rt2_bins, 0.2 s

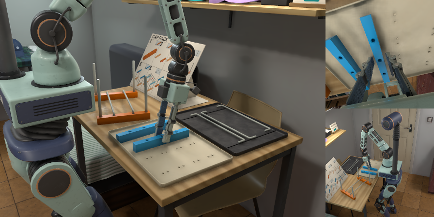R 321 -127 41, -26 1 -97, -4 -100 0, 37. Base. Camera -189 -873 498, 52 77 -37, 83 -56 0

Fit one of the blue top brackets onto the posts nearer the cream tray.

0 128 128 126 128 128 128 187 128 128 128
